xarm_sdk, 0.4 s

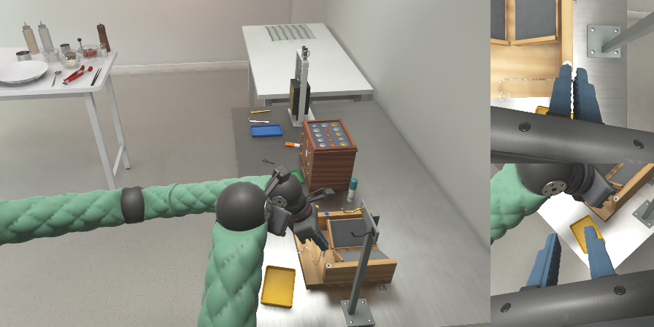R 842 180 387, 36 59 -72, 80 -59 -8, 28. L 1008 271 174, 51 -16 -84, -26 -96 3, 5. Camera 707 -415 981, 11 80 -60, 99 -15 -1
right.set_servo_cartesian([842.5, 179.6, 387.2, -173.4, -43.6, 48.9])
right.set_gripper_position(213)
left.set_servo_cartesian([1007.7, 271.1, 173.9, 178.1, -32.4, -14.1])
left.set_gripper_position(36)

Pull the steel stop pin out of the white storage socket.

right.set_servo_cartesian([842.2, 179.5, 387.5, -173.4, -43.6, 48.9])
left.set_servo_cartesian([957.9, 282.5, 240.0, 170.2, -30.4, -16.5])
left.set_gripper_position(0)
